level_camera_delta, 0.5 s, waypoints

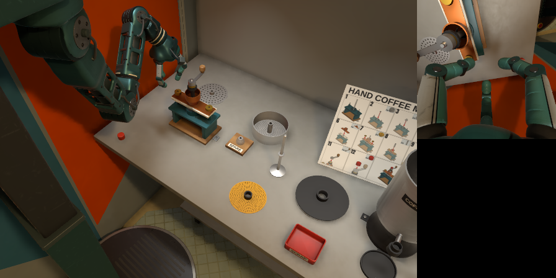R -156 759 950, 0 100 0, -98 0 -19, 46, tips 0 -31 152, 27 16 152, -27 16 153. Base. Camera 1774, -2 75 66, 100 2 0

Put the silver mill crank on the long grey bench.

R580511514500511500499t500500500i500500500m500500500 B500500500
